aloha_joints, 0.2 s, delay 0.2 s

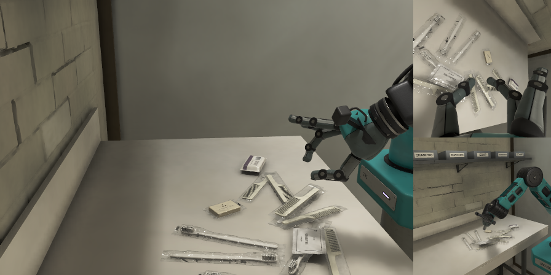R joints -68 36 103 60 31 95, 401 315 144, 65 -37 -66, 19 -76 62, 19, tips 0 -19 121, 19 84 111, 0 14 123, -19 84 111. Camera 629 964 416, -7 -94 -32, -100 8 0
[-1.186, 0.626, 1.800, 1.044, 0.540, 1.655, 0.18, 0.000, -0.019, 0.121, 0.019, 0.084, 0.111, 0.000, 0.014, 0.123, -0.019, 0.084, 0.111]

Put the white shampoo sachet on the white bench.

[-1.204, 0.863, 1.498, 1.142, 0.665, 1.454, 0.15, 0.000, -0.017, 0.122, 0.019, 0.086, 0.108, 0.000, 0.014, 0.123, -0.019, 0.086, 0.108]
